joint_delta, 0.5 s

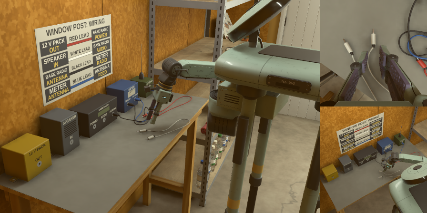R joints 81 100 -62 139 -68 82 18, 553 17 915, 22 24 -95, 72 -69 0, 24. Torso joints 575. Base. Camera -191 1105 1531, 50 -77 -39, -83 -55 3

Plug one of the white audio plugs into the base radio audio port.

R362578397422502536527500 B500500500
